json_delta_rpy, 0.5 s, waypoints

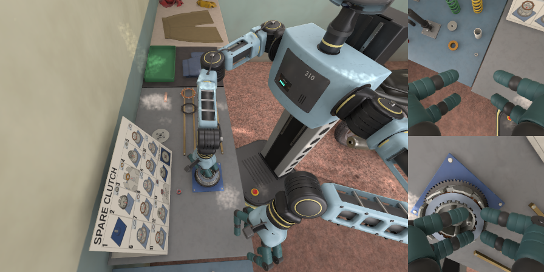R 492 45 750, 3 -6 -100, 35 -94 7, 13, tips 19 -16 109, 19 13 108, -19 13 110, -19 -10 110. L 512 349 894, 45 11 -89, 1 -99 -12, 41, tips 19 28 113, 19 -28 113, -19 -28 113, -19 28 113. Base. Camera 653 348 1450, -27 -52 -81, -91 42 4

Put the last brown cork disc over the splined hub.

{"right": {"position": {"x": 0.3, "y": -0.1, "z": 21.9}, "grip": 0.14, "index": {"index_x": 0.0, "index_y": 3.2, "index_z": 1.1}, "middle": {"middle_x": 0.0, "middle_y": 3.6, "middle_z": -0.5}, "ring": {"ring_x": 0.0, "ring_y": -6.6, "ring_z": -1.0}}, "left": {"position": {"x": -0.1, "y": -0.3, "z": 0.1}, "rotation": {"roll": -0.2, "pitch": 0.2, "yaw": -0.1}, "thumb": {"thumb_x": 0.0, "thumb_y": 0.3, "thumb_z": 0.0}, "index": {"index_x": 0.0, "index_y": 0.8, "index_z": 0.1}, "middle": {"middle_x": 0.0, "middle_y": 0.3, "middle_z": -0.1}, "ring": {"ring_x": 0.0, "ring_y": 0.1, "ring_z": -0.1}}, "base": {"forward": 0.1, "left": 0.1, "turn_left": 0.0}}
